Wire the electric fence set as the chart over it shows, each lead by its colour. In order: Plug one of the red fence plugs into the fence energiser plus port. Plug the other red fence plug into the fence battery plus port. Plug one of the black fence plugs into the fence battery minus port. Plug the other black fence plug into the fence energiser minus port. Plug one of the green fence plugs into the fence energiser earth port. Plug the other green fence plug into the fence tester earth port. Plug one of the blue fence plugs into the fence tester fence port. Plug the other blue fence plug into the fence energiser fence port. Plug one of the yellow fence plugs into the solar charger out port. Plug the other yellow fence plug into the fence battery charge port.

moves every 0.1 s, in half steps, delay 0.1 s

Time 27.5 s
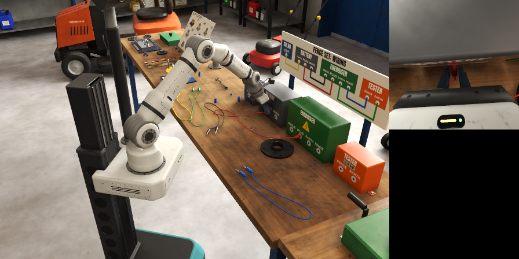C532 R586727653539591516538500407021e503620597

R485470494
R475456489500508500500
R464450487500522500500
R457456485500536500500
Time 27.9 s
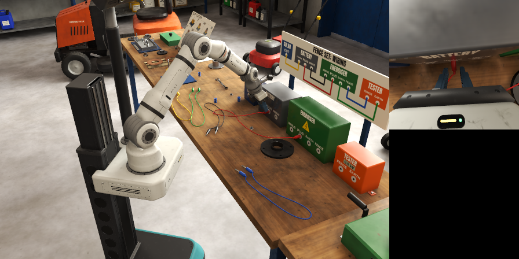C532 R582720651540591515534500406028e499616595

R452464485500548500500
R451474481500554500500
R449482481500556500500
R445486483500558500500
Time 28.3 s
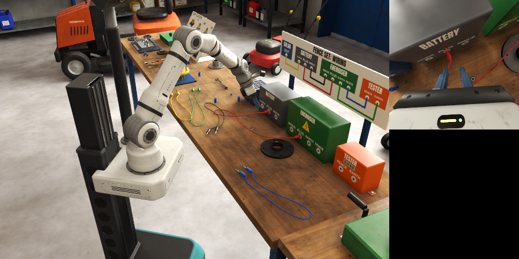C532 R572713647543590501501500400028e491609594

R444490483498558501500
R444492483498558501500
R444496485500558500500
R443498488500558500500
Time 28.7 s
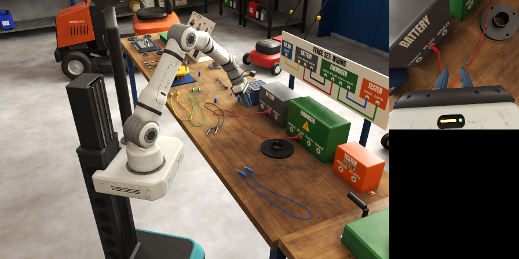C532 R561711644539590483461500408028e486607596

R440500493500556500500
R441504495501556502500
R442506497501556502500
R442508497500558500500
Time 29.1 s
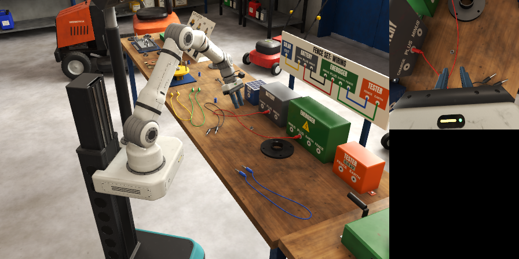C532 R548712643529591470428501431028e483607599

R441510499500558500500
R441510499498556501500
R443512501498556501500
R445516500500554500500
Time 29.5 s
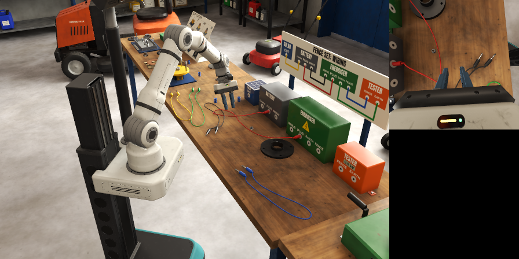C532 R536714642515591460406501465028e482609603

R451518498500552500500
R458520493501546502500
R466522493501540502500
R473522490500534500500
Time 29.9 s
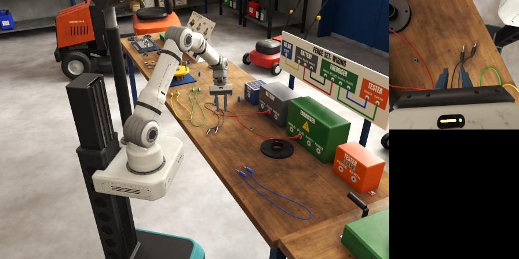C532 R527718642500591458400500500028e482611605

R481524488500528500500
R487524487500520500500
R494522489500512500500
R497516492
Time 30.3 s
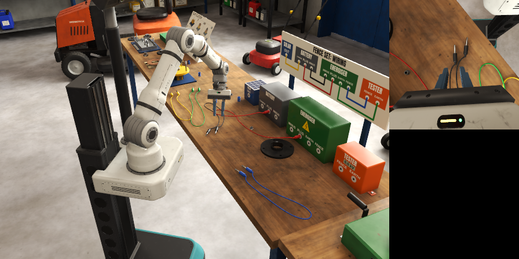C532 R523723640493591458402501518028e483612605

hold
R499502498
hold
hold
R498508488501500502494
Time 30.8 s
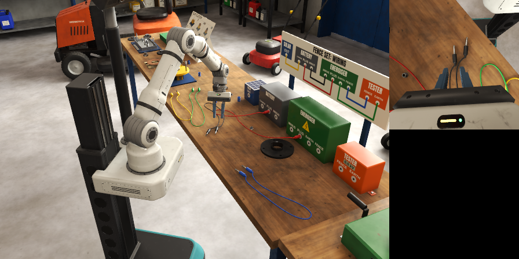C532 R523724639492591458402501519028e484613606

R495518474501502502500
R493526467
R493530468500502500500
R495530474500502500500
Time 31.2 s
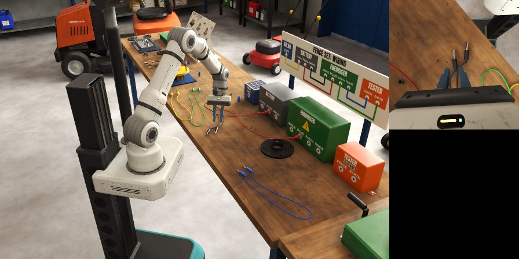C532 R522728634491591459402500520022e485612604

R495526480
R496522489
R500516494
R511510494
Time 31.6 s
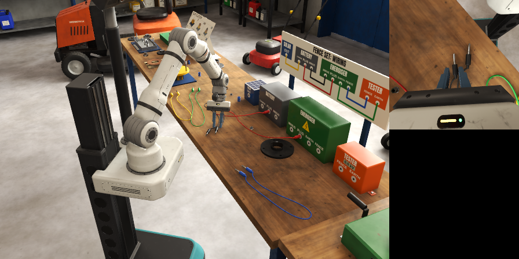C532 R521734630491591459402500521022e486613604

R521504495
R520504495
R510508499
R504508499
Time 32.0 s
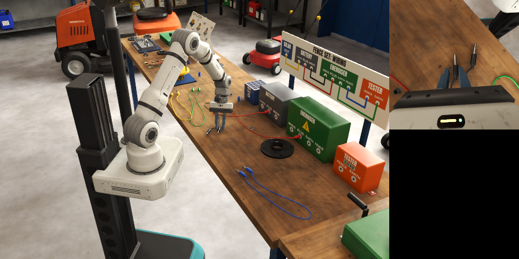C532 R524735629491591459402500521022e488615605

R500506500
R500502500
hold
R501500502500500500478
R500500500
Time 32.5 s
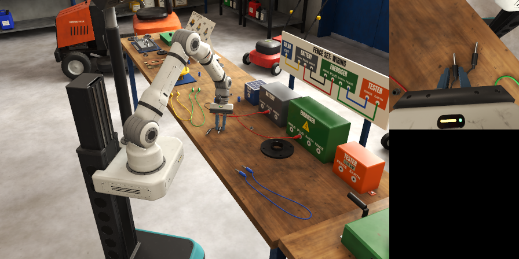C532 R524736629491591459402500521022e489615605

hold
hold
hold
hold
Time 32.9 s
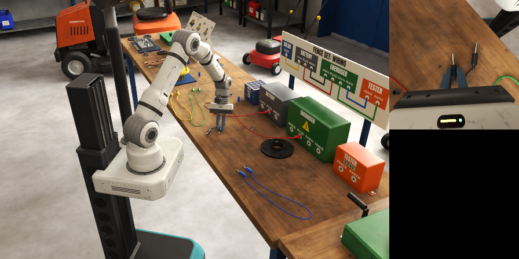C532 R524736629491591459402500521013e489615605

R500480500500496500500
R502460499500488500500
R504452499500474500500
R508456499500464500500
